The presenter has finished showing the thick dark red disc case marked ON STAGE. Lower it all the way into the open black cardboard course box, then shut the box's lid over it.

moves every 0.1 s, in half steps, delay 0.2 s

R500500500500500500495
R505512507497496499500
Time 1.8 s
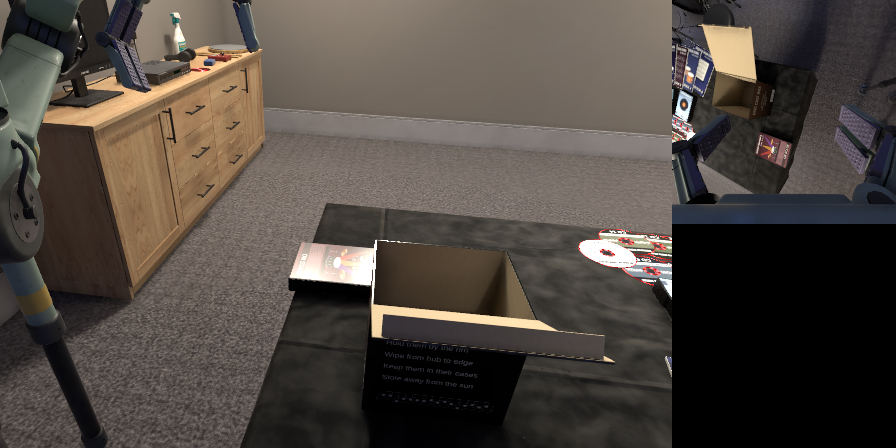C530 R462521368534589470406532487120e385522430

R511530517491488499486
R520552531485480499500
R527570543483472500485
R531580548480470499500
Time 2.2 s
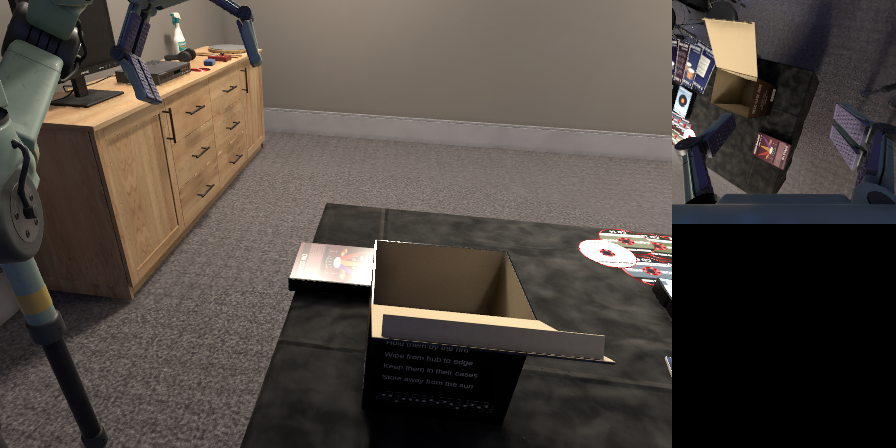C530 R465527372537587468408531478106e382528432

R532582550478468498485e473590514
R532582550478466498500e487606516
R534584549478466500485e494612513
R534582549480468499500
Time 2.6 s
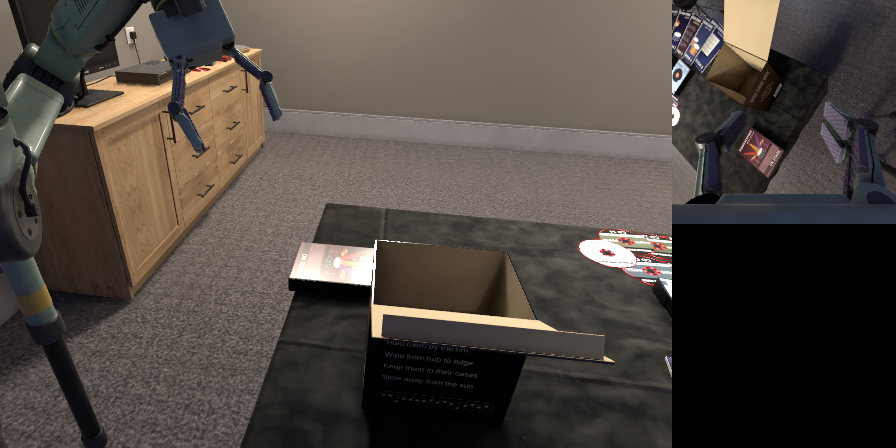C530 R471544382546581464416527453087e376546435

R534582551480468499486e499614498
R536584555480466499500e508628493
R540586555478466500500e513630484
R541584557480468499500e508612476
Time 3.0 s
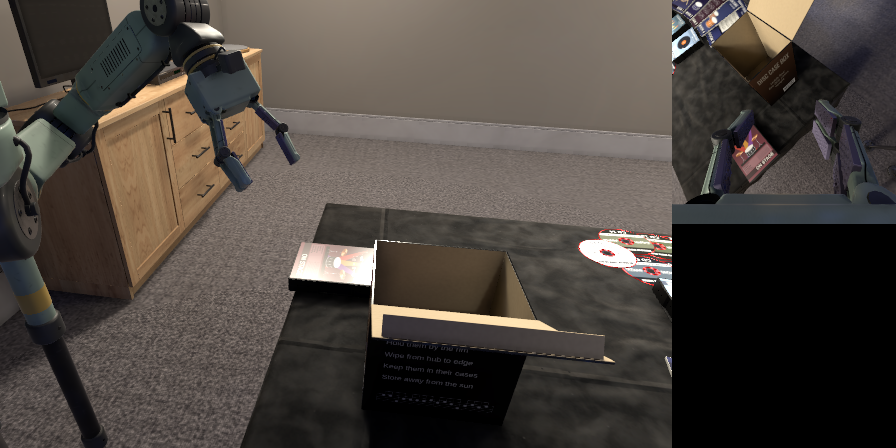C530 R479561393555575463429518432070e376571435

R543586558480468499500e508608469
R545586562480466499500e502594465
R547584563480466499500e515598460
R547584563480468499500e524596455
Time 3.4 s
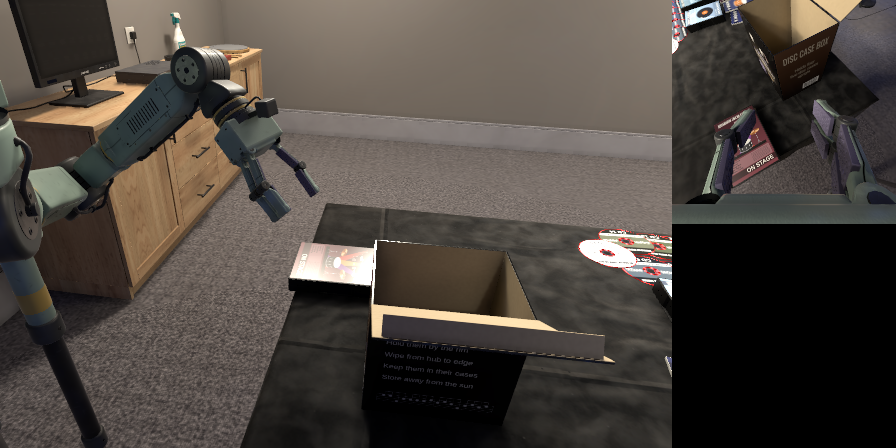C530 R487579404563569465447507416070e378593429

R549586563480468499500e522582455
R546580560483470500500e512558463
R541572557485472499500
R535562549487476500500
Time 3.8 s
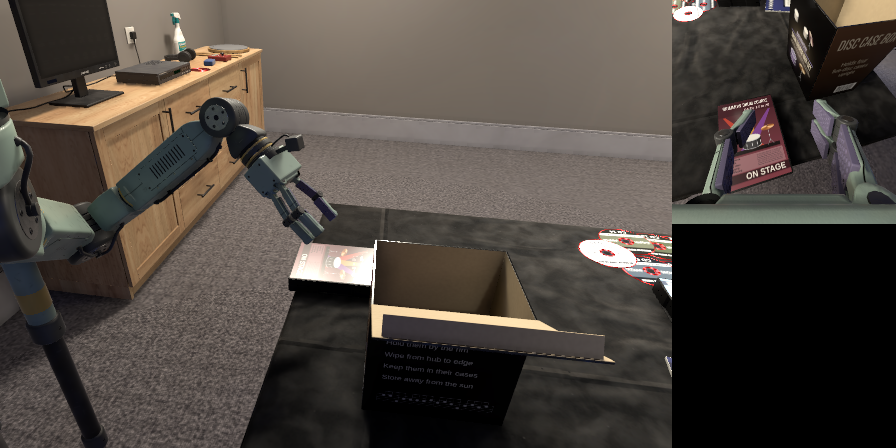C530 R497596417571564470466494406070e382610420

R527548539489482500500
R517528523494488500500
R506514511
R501502502
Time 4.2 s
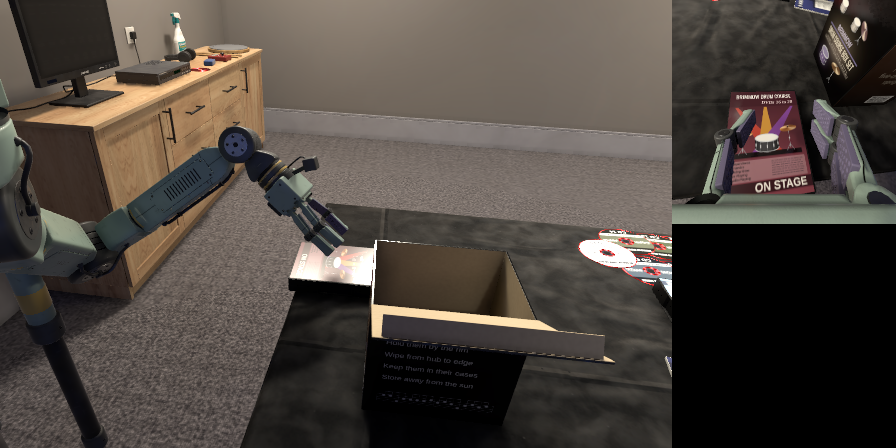C530 R503606425575561474479486403070e384615417

hold
hold
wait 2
Re518520487
Re533538475
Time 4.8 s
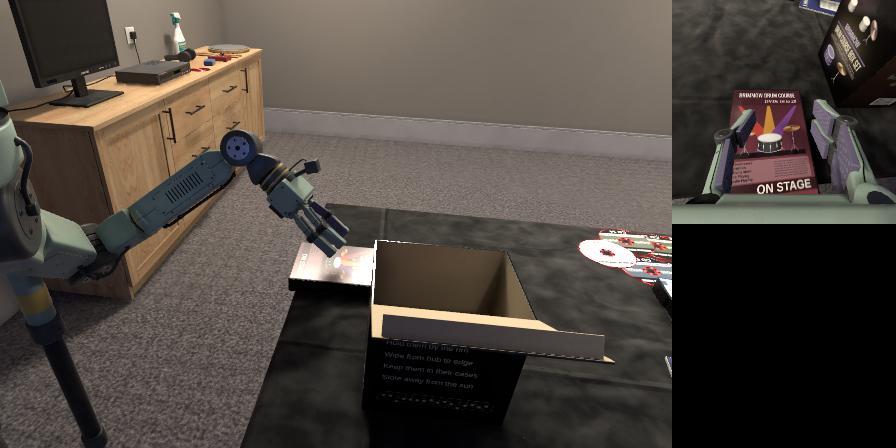C530 R503607425575562475479486403070e384616416

R502500499e542542469
Re542538469
R504508499501500502500e537530473
R511530496503498507500e524518485
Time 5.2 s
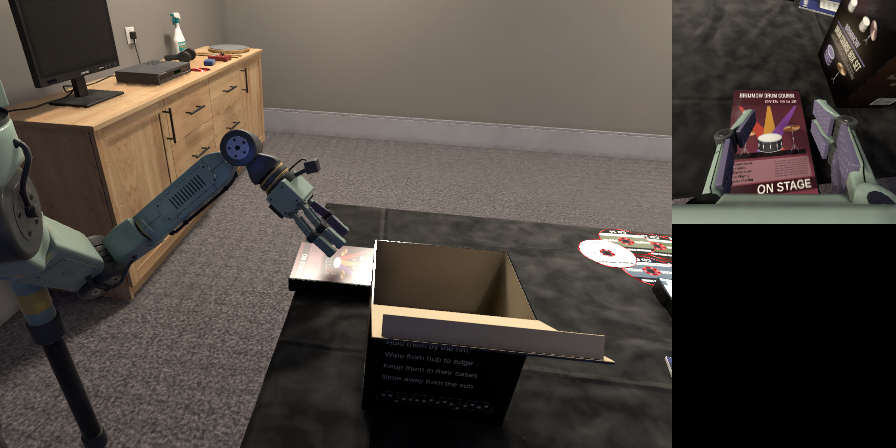C530 R503606425575561475479486403070e391623411

R518548496504498511500
R517552494504498511500
R511548496503500507500
R504536499
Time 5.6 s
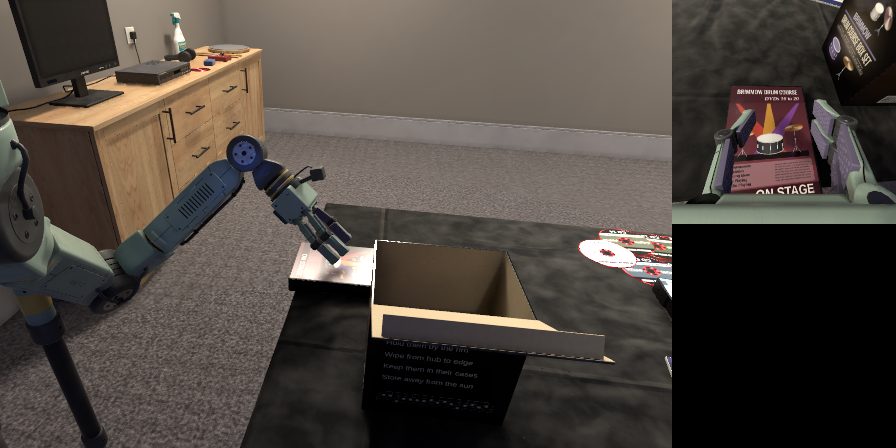C530 R506613424572566477481487403070e395626408

R500526500
R498514501
R499512503501496502500
R497512508501490502500
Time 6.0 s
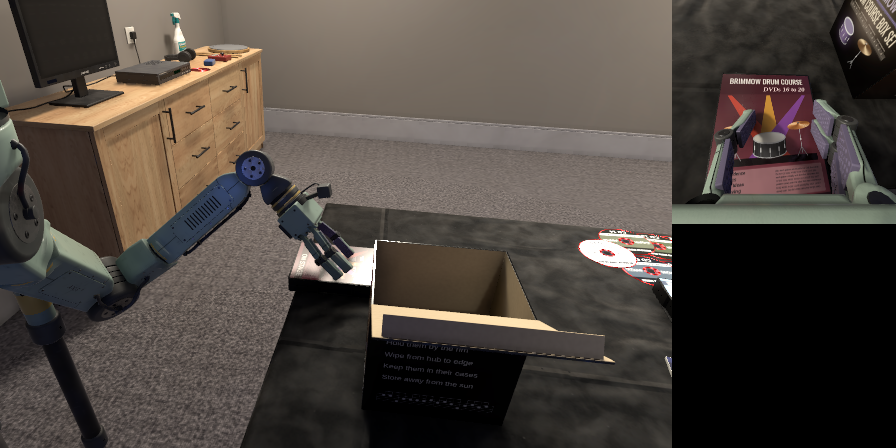C530 R507619424571567477481487403070e395628406

R493510515501480502500
R489510528500470504500
R486512537500462504500
R484512538501458502500e486516475
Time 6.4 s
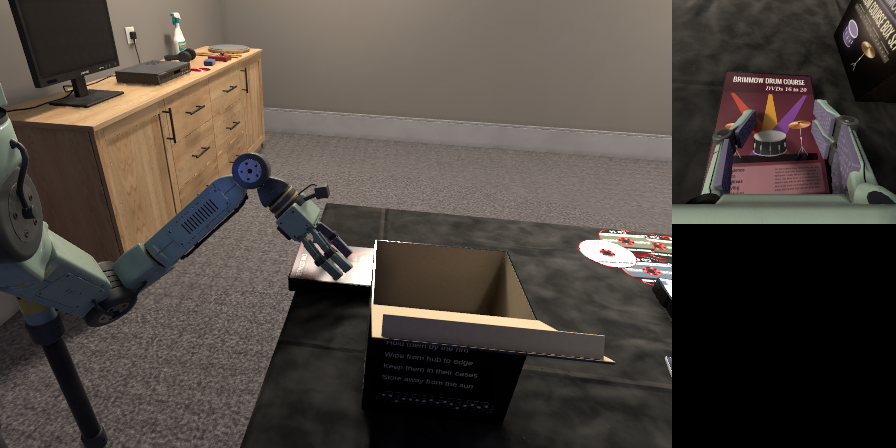C530 R506619425573567484490487401071e394630403

R486510537503456501500
R487510539501456504500
R487510539501458504500
R485510540501456502500
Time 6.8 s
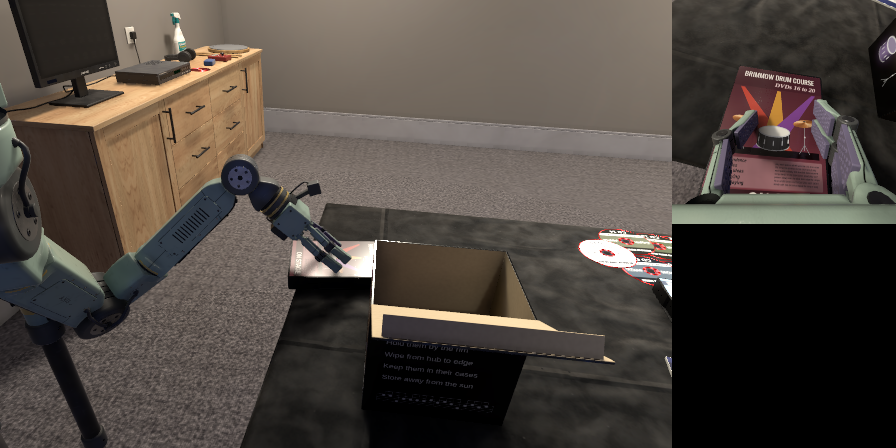C530 R503619432574567504518486402070e392633398

R484510538501458502500
R484510538501458504500
R485510540501458504500
R485510540501458502500
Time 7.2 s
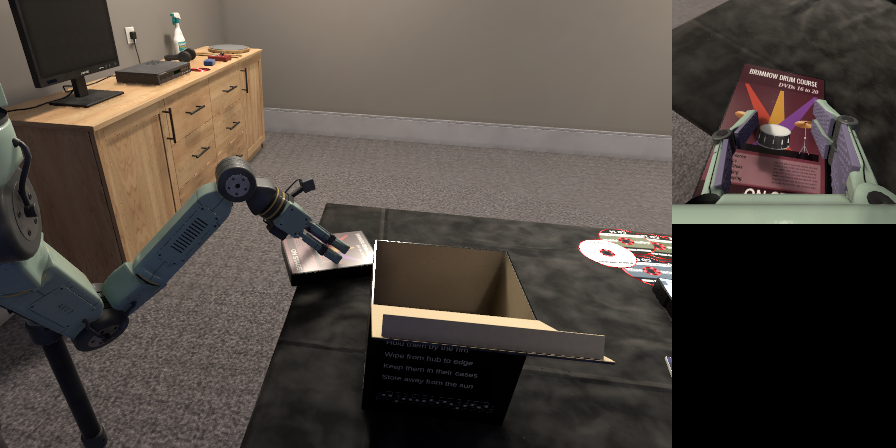C530 R499619439570567525545486412070e394636394

R486510535501460502500
R487510528501468502500
R491510522501478504500
R495510515501486504500
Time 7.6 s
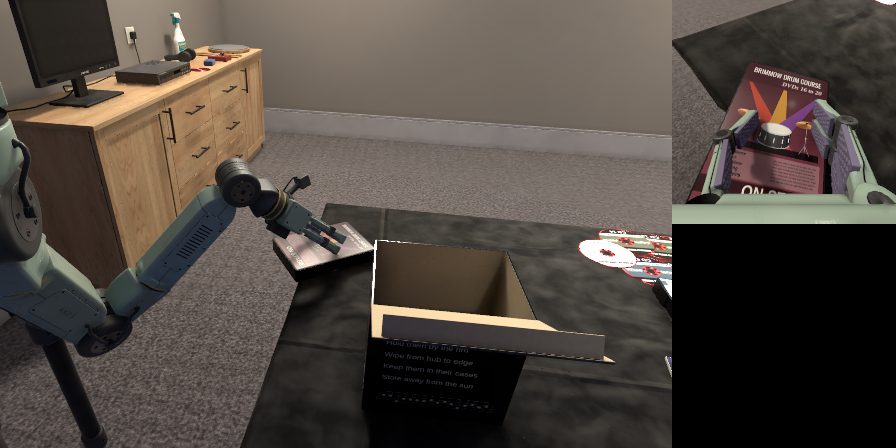C530 R496619445561567542566486427070e396637393

R499510509
hold
R500510506501498502500
hold
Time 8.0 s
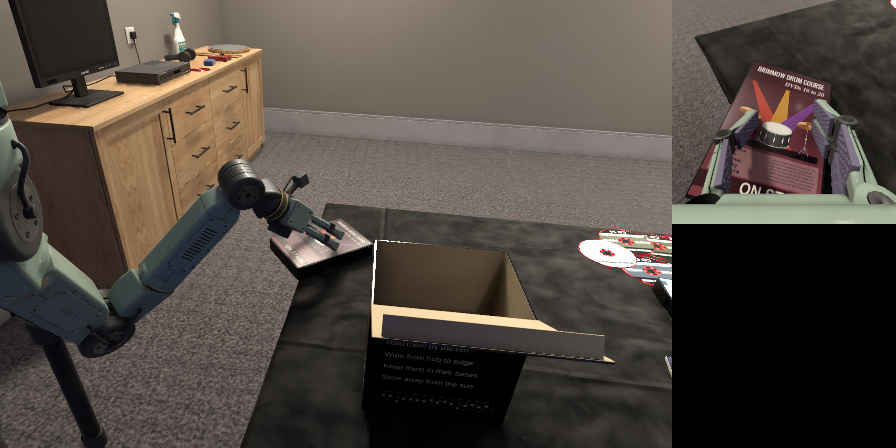C530 R496619447557568546572486431070e397637393

hold
R493510509501490502500e497500499
R486510514498482501500e489494506
R485510516498480501500e480486520
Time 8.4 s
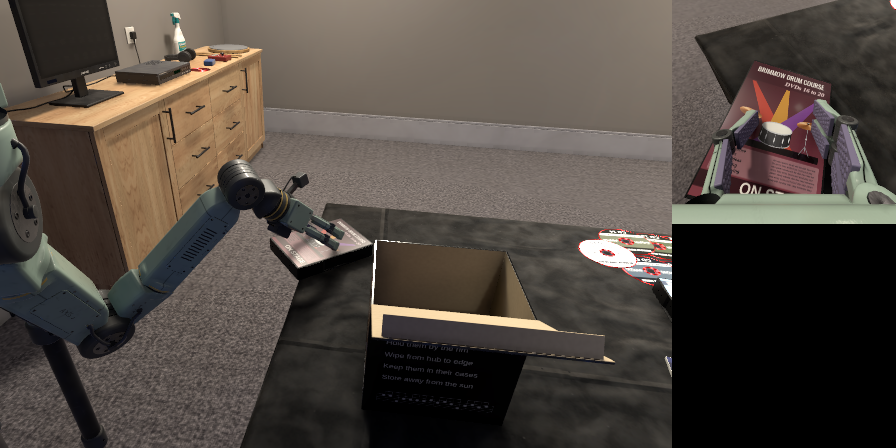C530 R495619447557567547572486432070e397637393

R488510513501486502500e473480530
R494510507501492504500e481484524
hold
hold
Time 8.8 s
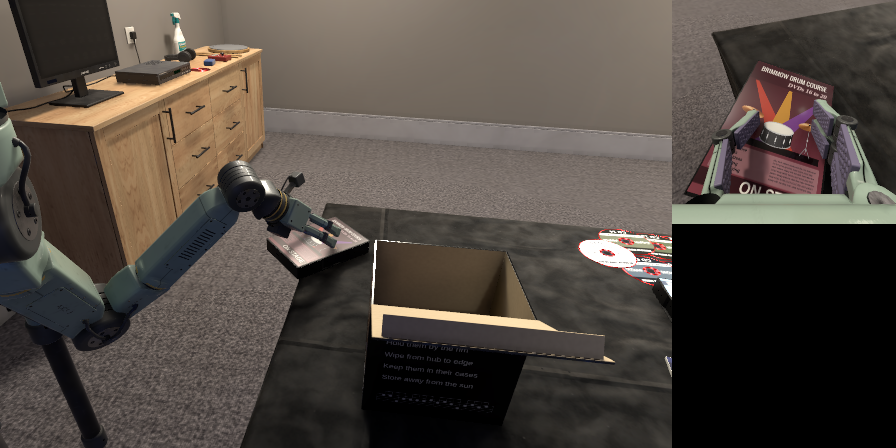C530 R493619449553567552578485440070e392634397

R500496504499498503504
R498482505499500503500
R496474506494512500500e504488516
R492474507488524496500e501494508
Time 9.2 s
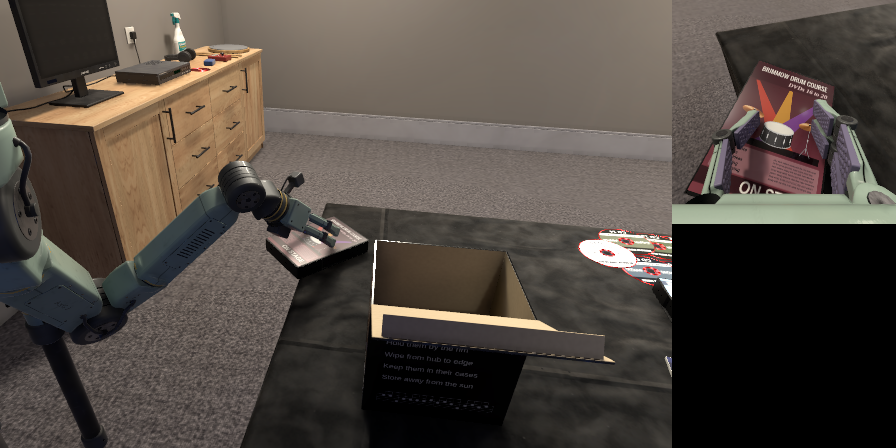C530 R493618450552568552579485441075e393633399

R489478511483532496500e498494507
R488480513483534494500e495490515
R484482515480532493500e496488517
R477488519475530490500e499490515
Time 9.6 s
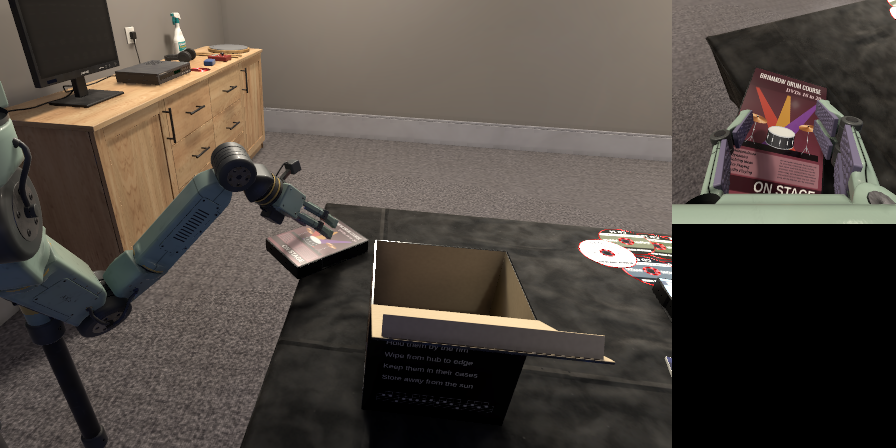C530 R491613452562571534565477428075e393631402

R473498525470526490500e497488516
R467510532467520491500e499488513
R464516535464518490500e497488514
R464518535464516490500e486480520
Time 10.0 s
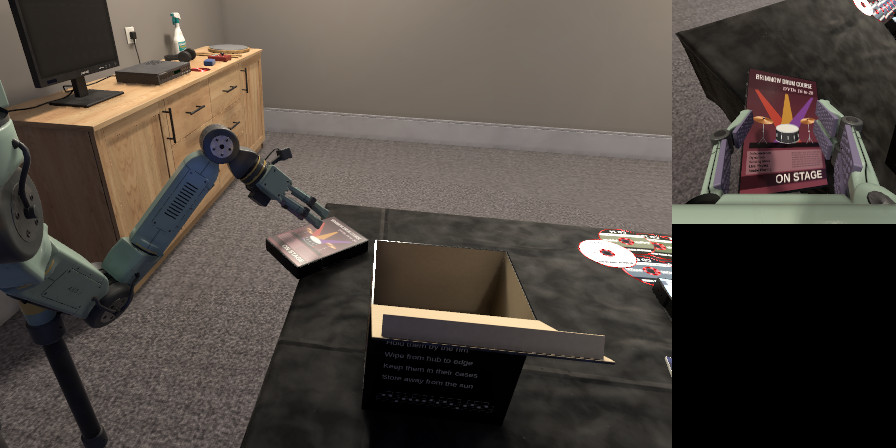C530 R485612457571570507549457424075e392628405

R462518536464514490500e482476526
R460518536465514492500
R463518533464514490500
R470518528466514489500
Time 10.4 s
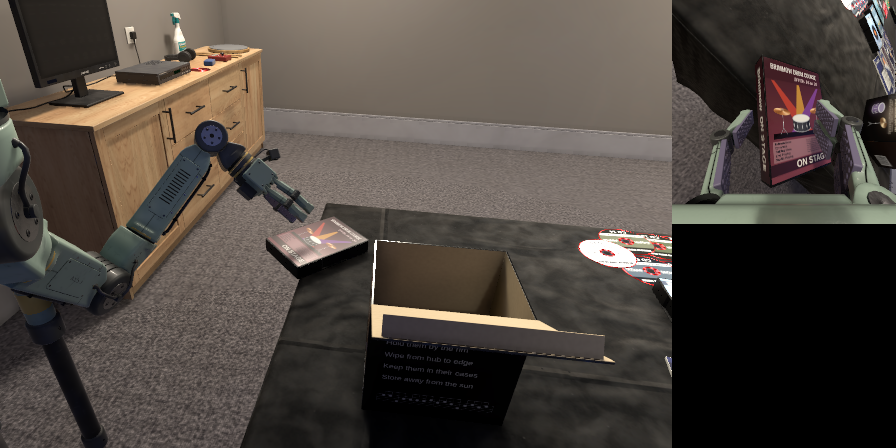C530 R478616463575564484538438432075e390624410

R474520523466514489500
R482520515466514489500
R492518507463514488500
R498518501465512487500e513478523
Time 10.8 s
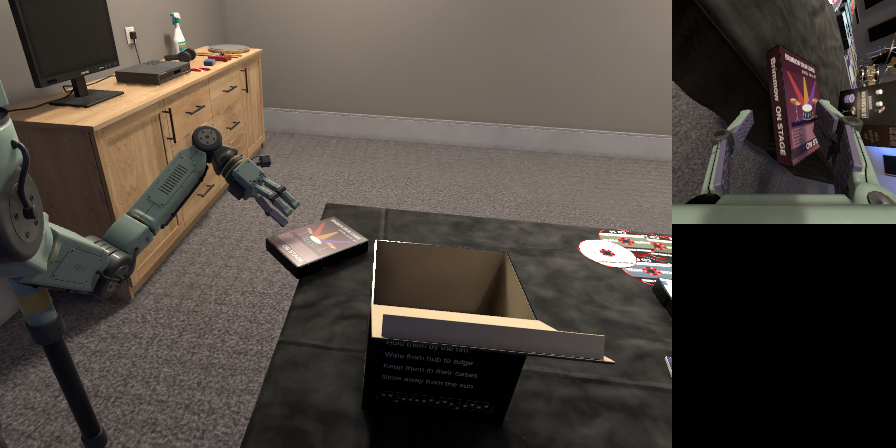C530 R472619469577551461526420446075e391619415

R501518497465512487500e510476522
R499518498465512487500e517474522
R501518497467512487500e523470526
R503520497467512487500e529468525
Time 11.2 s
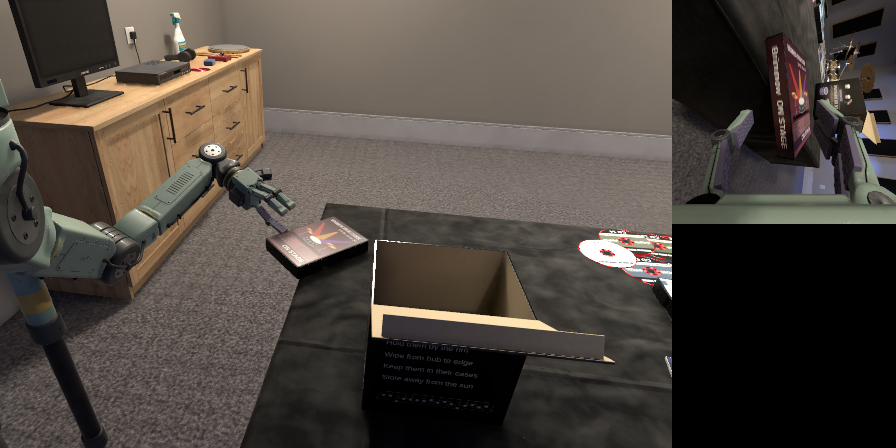C530 R472623469576531443513407467075e394613420

R501518497468512489500
R502516495470512490500
R505510492475512490500e547454527
R501508497485506493500e530452527
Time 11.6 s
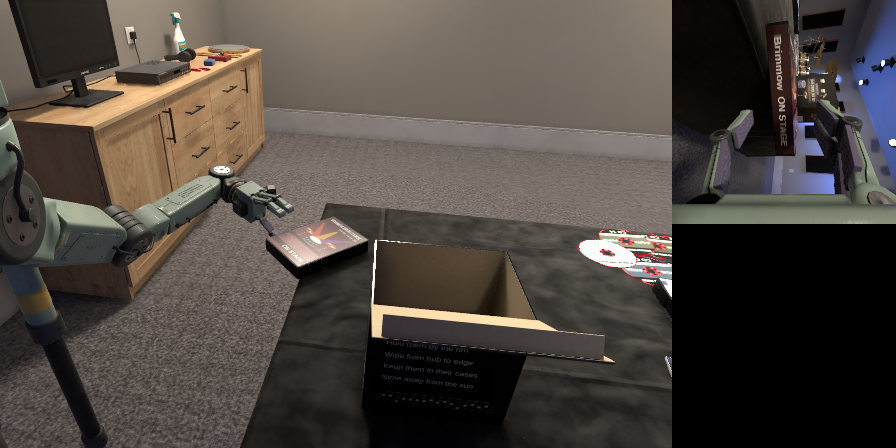C530 R472627468573508432502401490075e403606426

R496504506493500498500e512468519
hold
hold
hold
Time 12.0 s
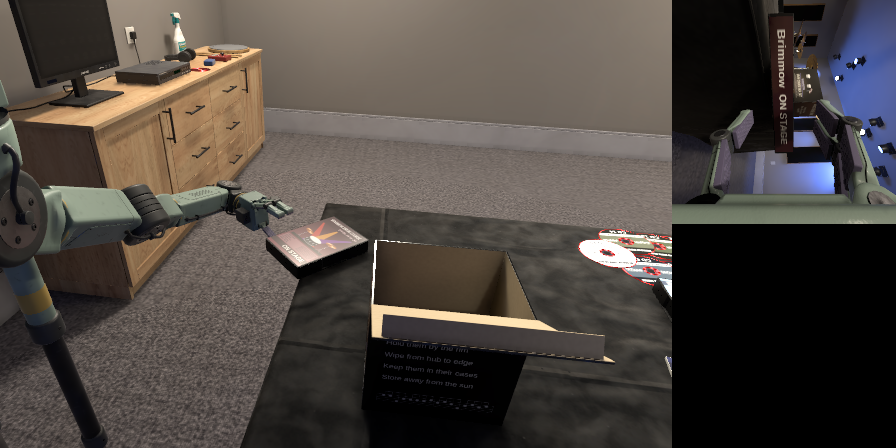C530 R472628468570498429498400500075e406600429

R514502482501500502490
R530502465499500503476
R539502455499500503500
R536500459499500503477
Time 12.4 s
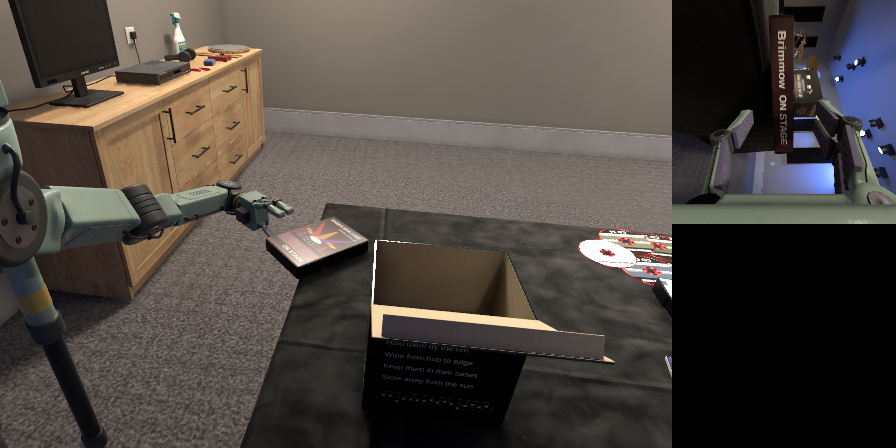C530 R474628466570499429499400500072e402605427

R528500468
R518500480
R509502490500500500500
hold
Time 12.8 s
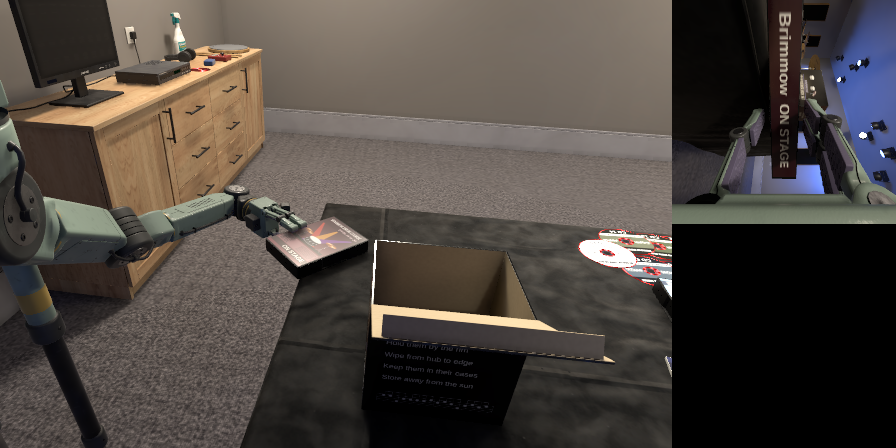C530 R481628458570500429500400500046e398611422

R500500500
R500500500500500500460
R500500500500500500460
R500500500500500500460
R500500500500500500460
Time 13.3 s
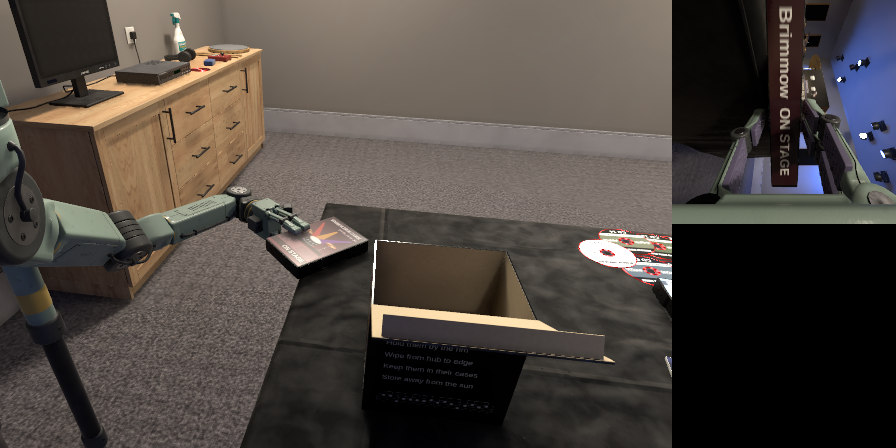C530 R482628457570500429500400500042e398611422

R500500500500500500465
hold
hold
hold
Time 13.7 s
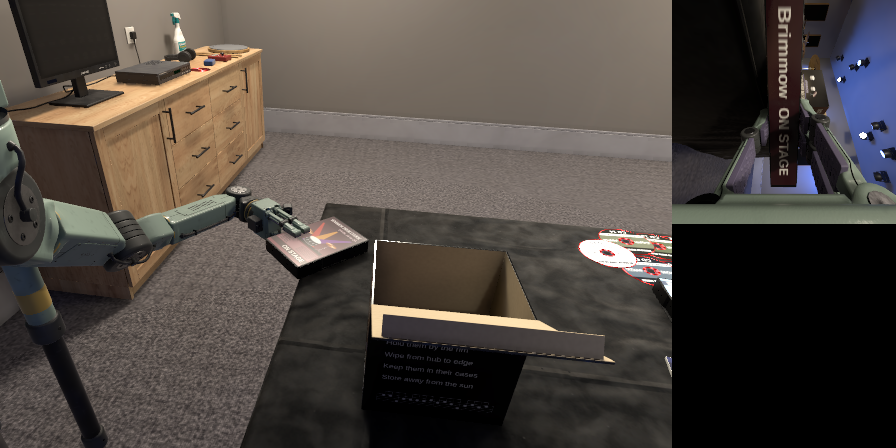C530 R481628457570500429500400500030e398611422

R501482497503502501500
R503458492506504500500
R508426482513506500500
R514406469516510498500
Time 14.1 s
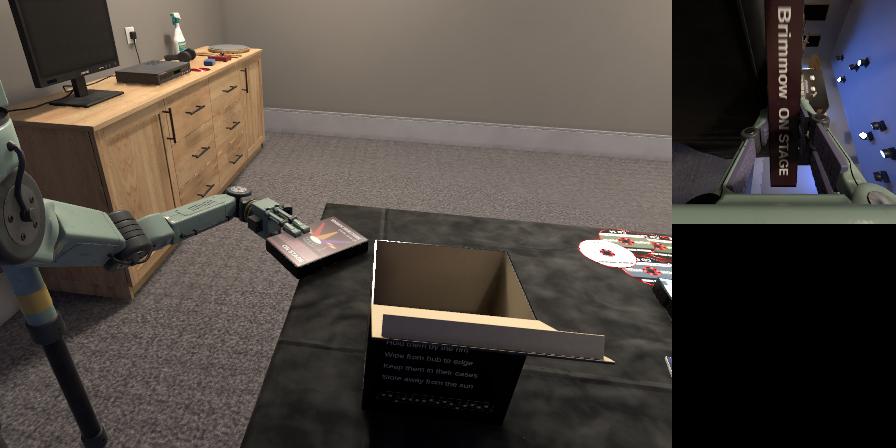C530 R482625457569502428500400498030e397611422

R519402461523516498500
R523406453529520498500
R523412448531520497500
R525414448531520497500
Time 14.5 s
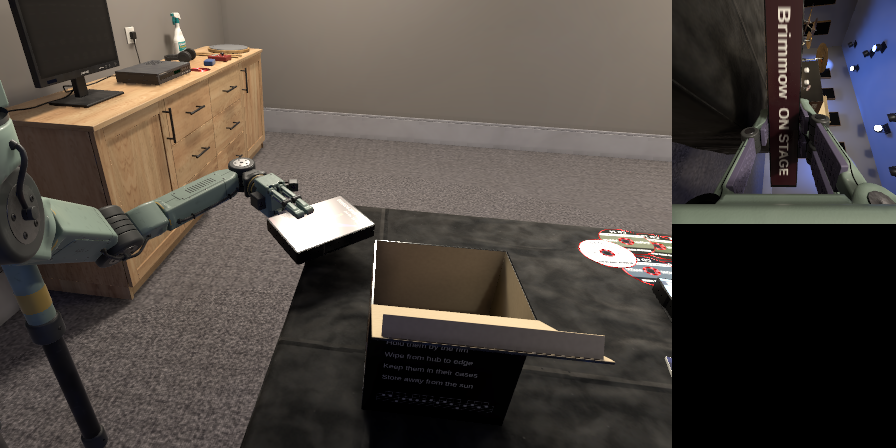C530 R485608450563512423500401484030e394606425

R525420448531520497500
R524422450532520499500
R524422450532520499500
R525422448532520499500
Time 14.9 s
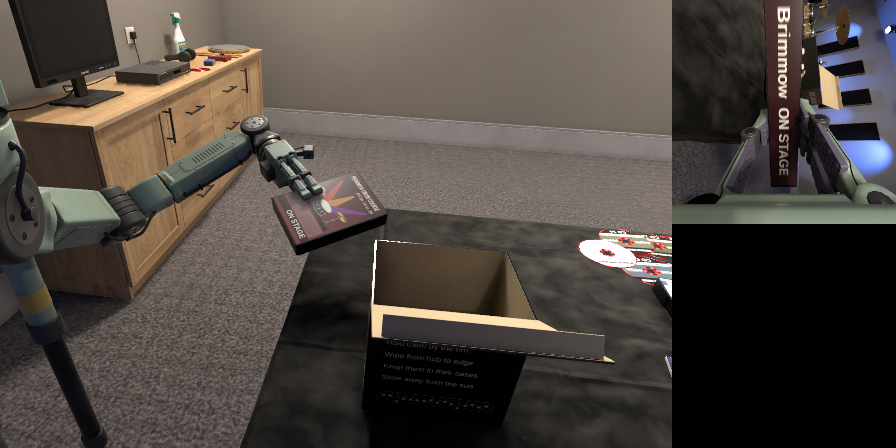C530 R490591439552530420495408462030e396597430

R528426444531520497500
R530428444531520497500
R533428440532520499500
R532432439532520499500
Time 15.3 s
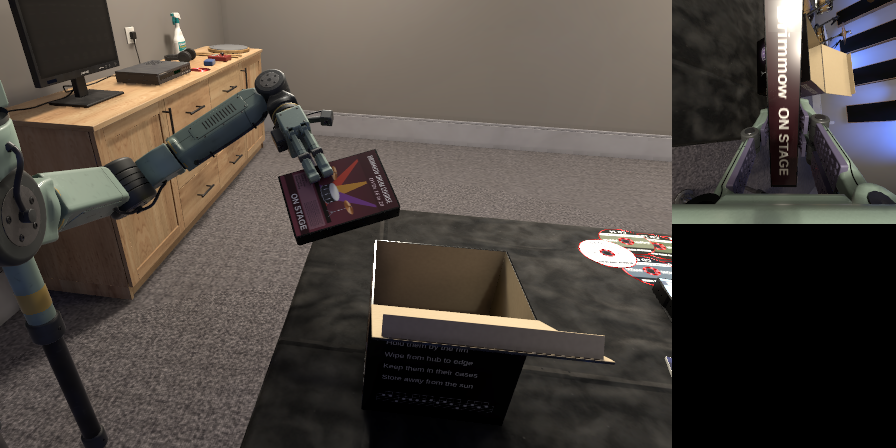C530 R496575428540549423487419442030e403583436

R535436435531520497500
R535440435531520497500
R537438433532520499500e544400503
R537442435532520499500e544388496
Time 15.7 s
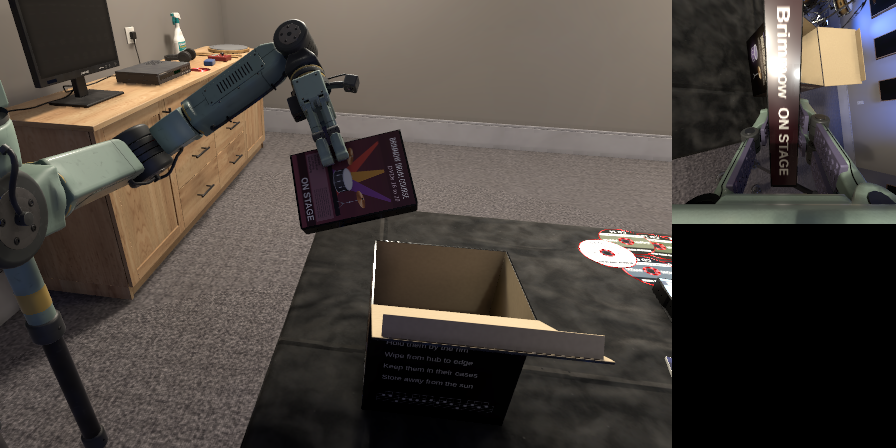C530 R503561415530566431477435428030e413568438

R537448435532520499500e551402487
R543456432533520496500e561416479
R545468432533520496500e560422473
R545478432531520497500e554416467
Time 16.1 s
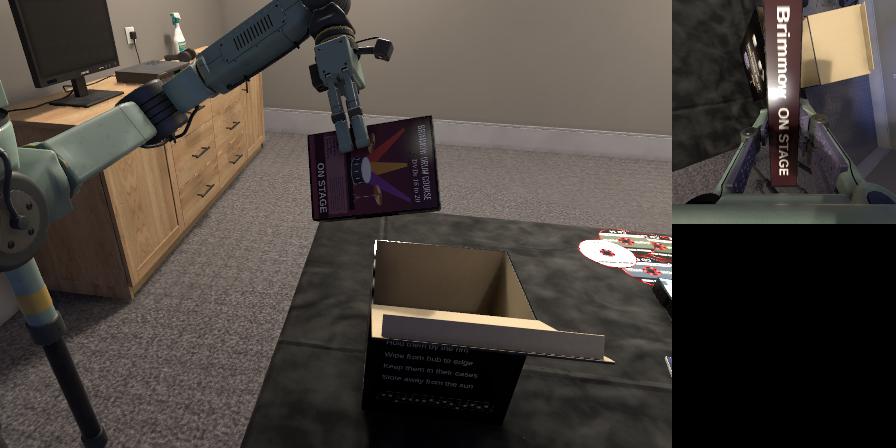C530 R511549401520581445465453419030e424546436

R549490430532520499500e558424461
R549500430532520499500e563440457
R550506430533520498500
R552506429533520496500
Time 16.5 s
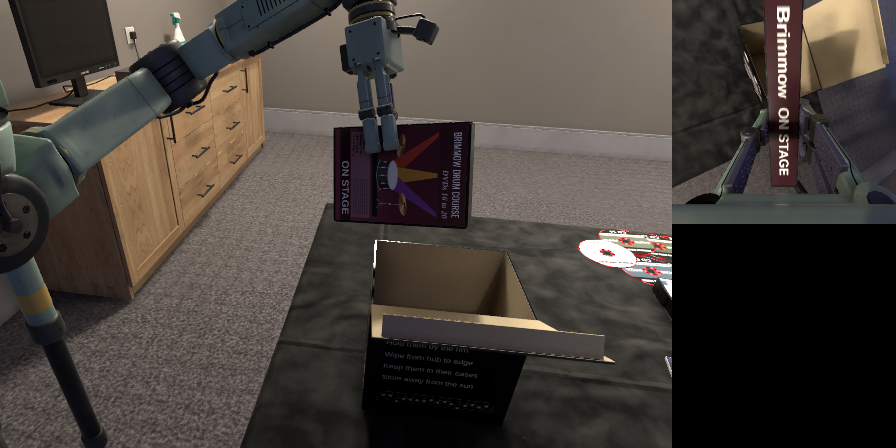C530 R521546387514592462452473416030e437531428

R547504433529518498500
R545504438527518498500
R534504453521514499500
R524504467514510497500
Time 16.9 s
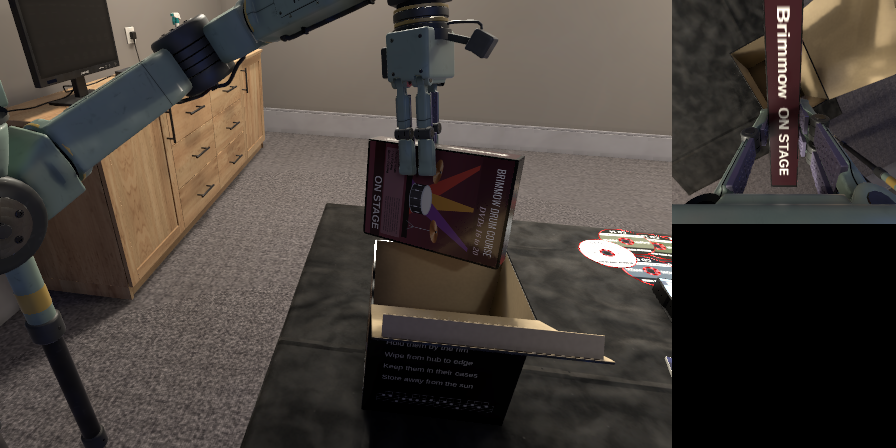C530 R532547371510598484439494421030e451523416

R513502482507504497500
hold
hold
hold
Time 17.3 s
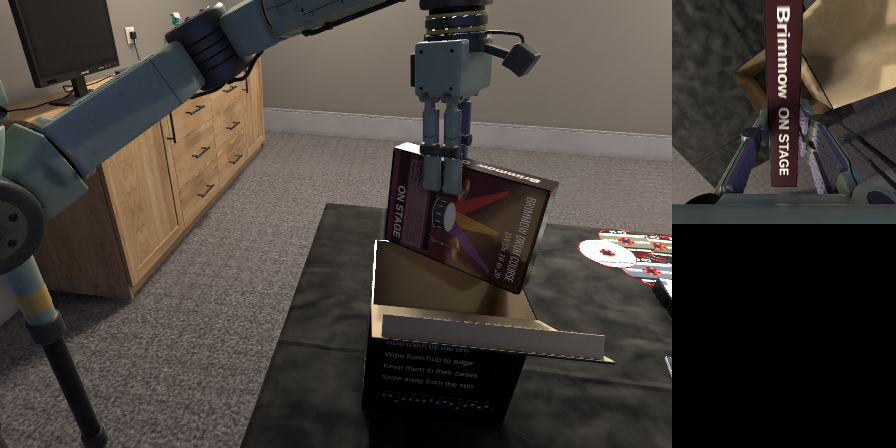C530 R536548367511599491436500423030e455521412

hold
R500512500500502500500
R501528502
R501546502
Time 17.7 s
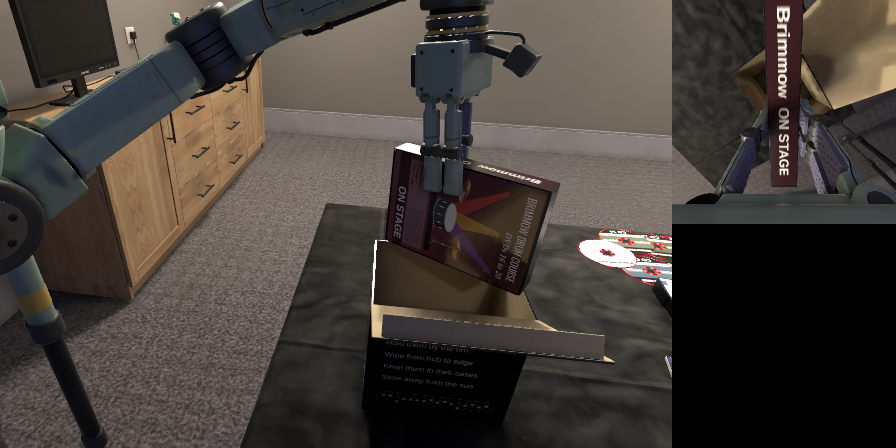C530 R536548367511599491436500423030e455521412

R500560500
R500574500
R500584500
R500594500
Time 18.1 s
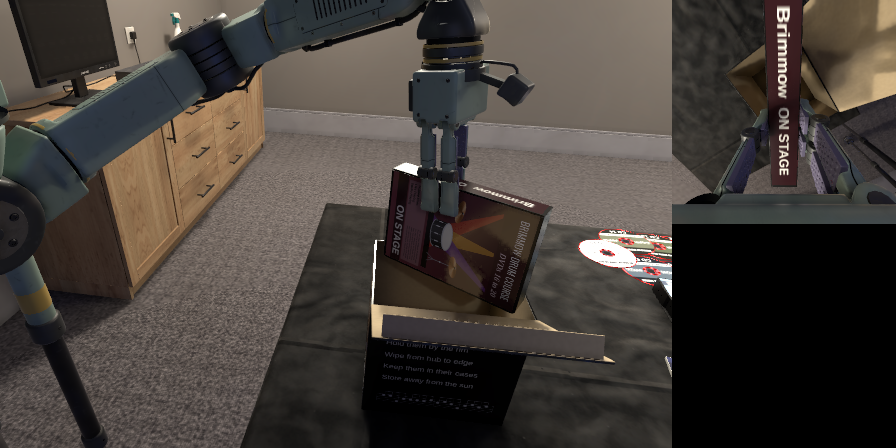C530 R536558367511599491435500424030e454527416

R500598500
R498600501
R498596501
R498592501
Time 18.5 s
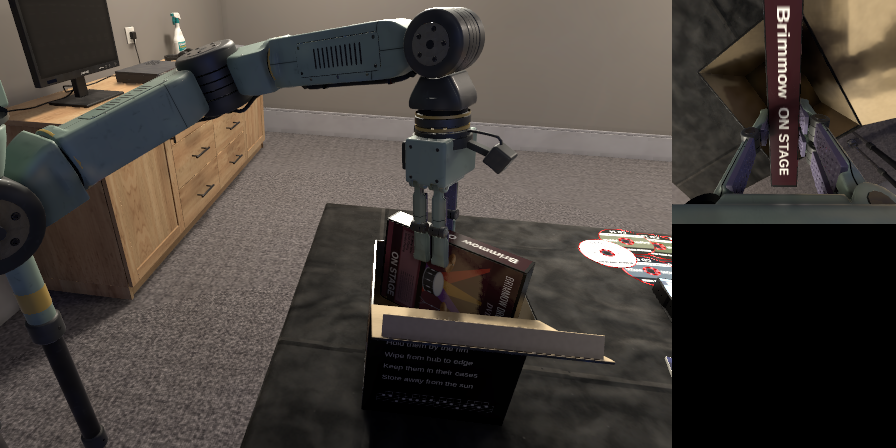C530 R536578367511599491435500424030e454537420

R500580500
R500558500
R500542500
R500522500
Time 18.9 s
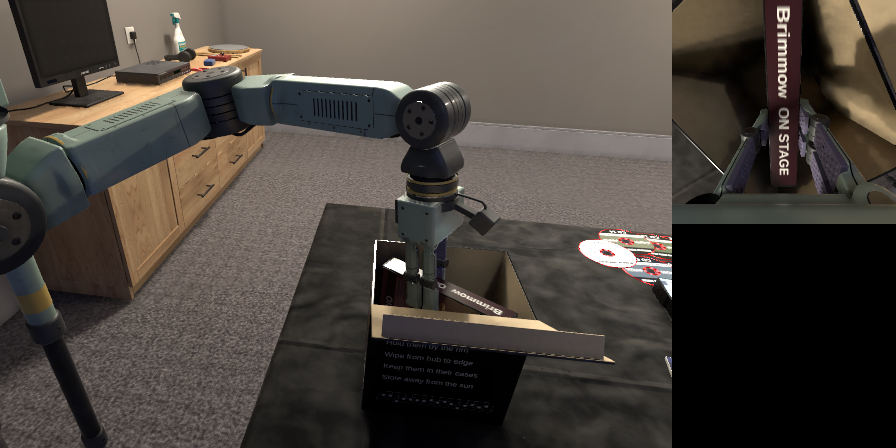C530 R536596367511599491435500424030e454545422

R500512500
R500506500
R500506500
hold
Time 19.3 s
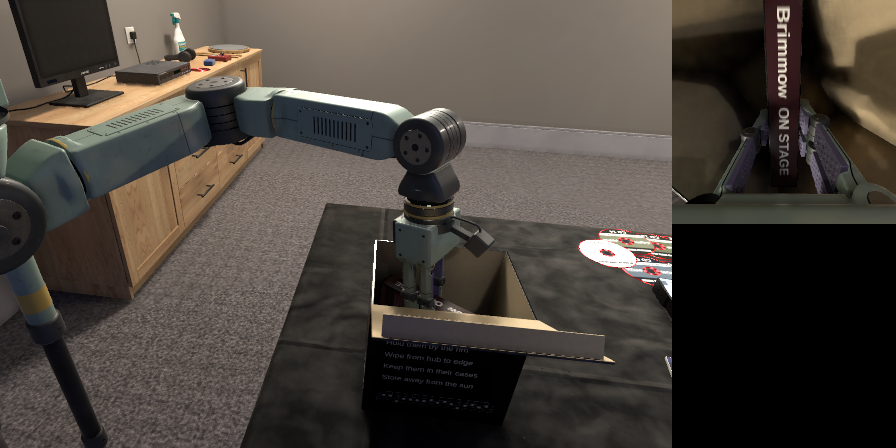C530 R536601367511599491435500424030e454546422

hold
hold
R501502502500500500516
hold
hold
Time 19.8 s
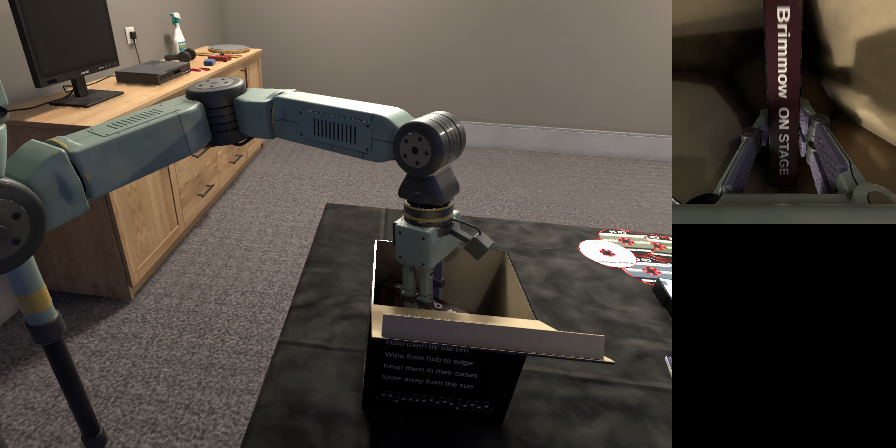C530 R536602367511599491435500424030e454547422

hold
hold
hold
R500488500
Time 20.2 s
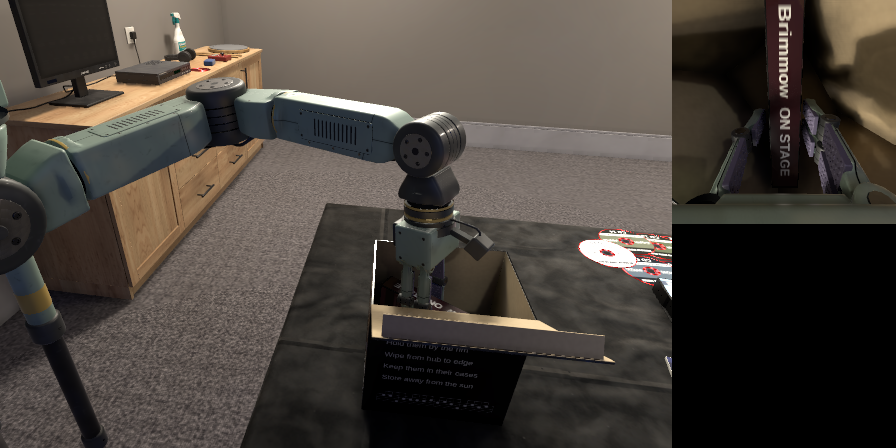C530 R536602367511599491435500424046e454547422

R499468498
R500440500
R500414500
R500402500
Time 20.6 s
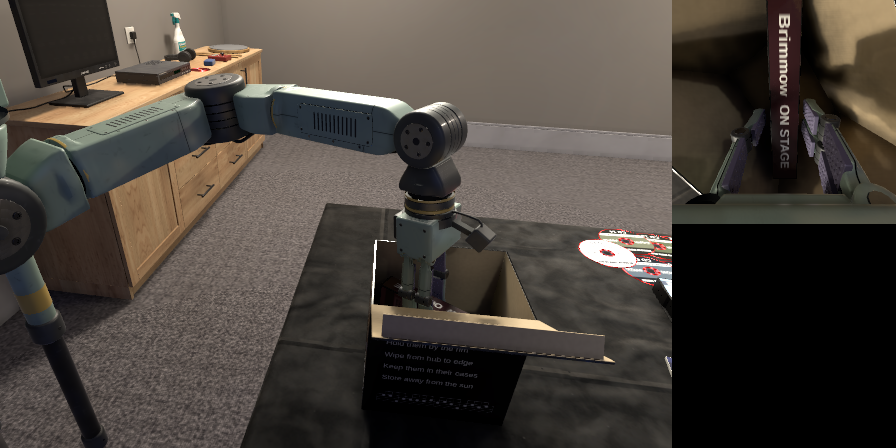C530 R536595367511599491435500424046e454543422

R499402498
R499430498
R500464500
hold
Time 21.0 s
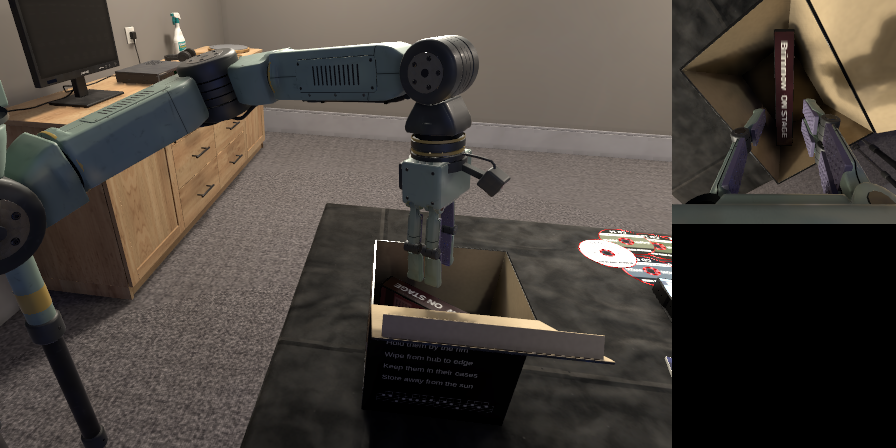C530 R536576367511599491435500424046e454534419

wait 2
R500500500
R497498499500500500497
R488492490500492494500
R473482478500484487493
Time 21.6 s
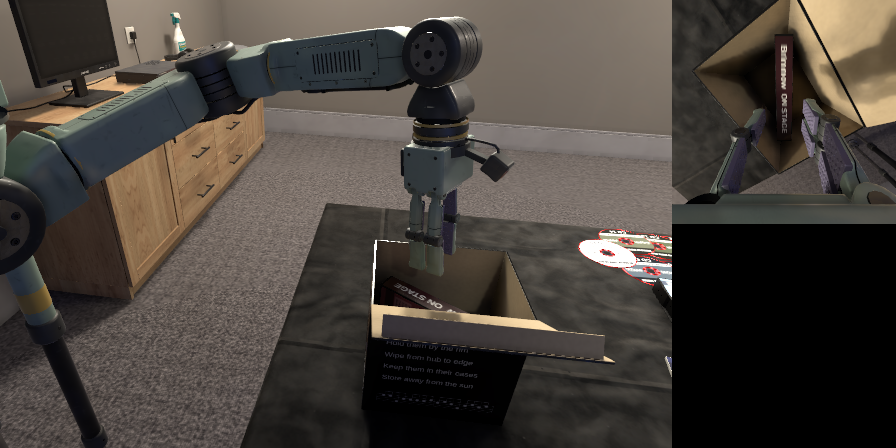C530 R536575367511599491435500424046e454534419

R458472467497476482500
R450464459498470477493
R448464458497470475500
R448464458497470475493e457470512
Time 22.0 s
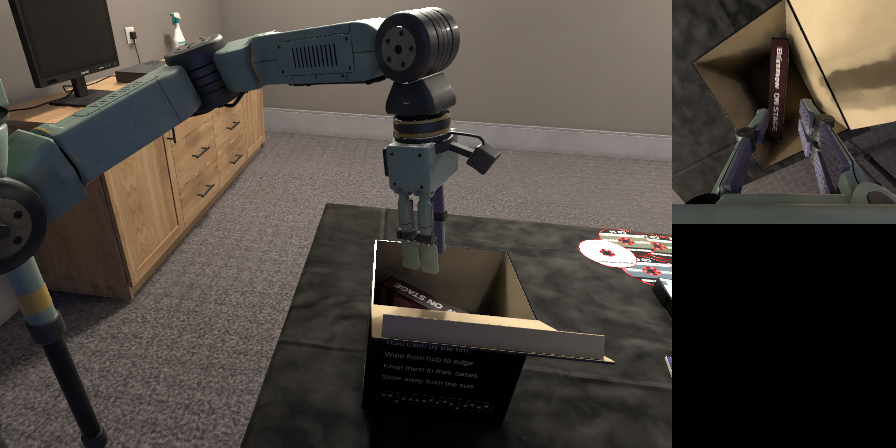C530 R529571362522597492446506416037e446529423

R448464458497468475500e467478508
R448464458497468475494e484492504
R448464458495468476500e496496500
R448464460496468478494e509496495
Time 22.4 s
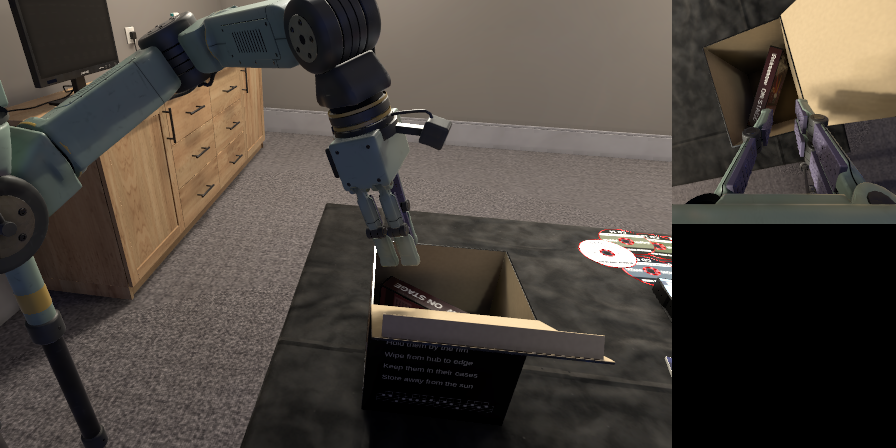C530 R518564353541591498468513406027e439524424

R448464460498468477500e511476483
R448468458497468475493e517466472
R455484459497468475500e528468468
R465506458497468475494e551480459
